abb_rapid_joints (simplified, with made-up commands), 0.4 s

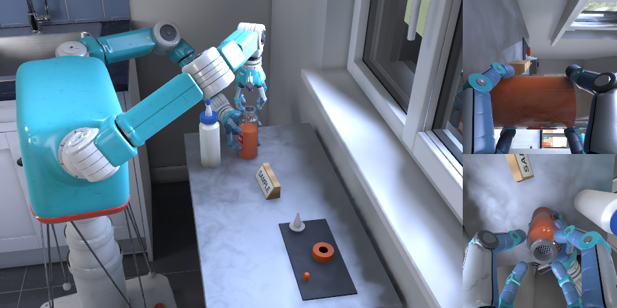R joints 122 26 -102 63 -52 82 122, 525 -22 195, 1 1 -100, -38 92 0, 49, tips 0 -31 122, 31 0 123, 0 31 123, -31 0 123. L joints 92 38 -122 83 -110 -52 68, 523 -4 73, 13 -99 0, 71 9 69, 80, tips 0 48 123, 48 0 124, 0 -45 124, -45 0 124. Torso joints 327. Base. Camera 35 -1300 968, 26 78 -57, 94 -33 -2
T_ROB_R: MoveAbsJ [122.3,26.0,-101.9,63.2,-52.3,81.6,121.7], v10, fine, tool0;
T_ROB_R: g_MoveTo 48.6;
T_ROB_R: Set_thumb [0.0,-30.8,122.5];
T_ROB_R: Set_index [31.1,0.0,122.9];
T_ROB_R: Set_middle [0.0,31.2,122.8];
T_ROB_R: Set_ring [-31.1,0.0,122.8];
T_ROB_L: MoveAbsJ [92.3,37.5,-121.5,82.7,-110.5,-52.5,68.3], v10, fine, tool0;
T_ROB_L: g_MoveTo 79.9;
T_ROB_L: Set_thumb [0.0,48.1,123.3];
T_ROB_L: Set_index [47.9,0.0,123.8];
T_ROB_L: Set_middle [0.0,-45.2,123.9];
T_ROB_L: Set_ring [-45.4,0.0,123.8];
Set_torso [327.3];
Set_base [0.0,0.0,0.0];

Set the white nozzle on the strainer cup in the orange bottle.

T_ROB_R: MoveAbsJ [120.2,41.7,-104.7,79.3,-56.1,77.0,119.8], v300, fine, tool0;
T_ROB_R: g_MoveTo 41.2;
T_ROB_R: Set_thumb [0.0,-27.8,122.5];
T_ROB_R: Set_index [26.9,0.0,122.9];
T_ROB_R: Set_middle [0.0,26.9,122.7];
T_ROB_R: Set_ring [-26.9,0.0,122.8];
T_ROB_L: MoveAbsJ [92.4,37.5,-121.5,82.8,-110.5,-52.5,68.2], v10, fine, tool0;
T_ROB_L: g_MoveTo 65.0;
T_ROB_L: Set_thumb [0.0,31.4,120.8];
T_ROB_L: Set_index [18.9,-4.0,117.3];
T_ROB_L: Set_middle [2.0,-19.2,118.0];
T_ROB_L: Set_ring [-20.4,-4.0,118.8];
Set_base [-0.2,0.0,0.0];
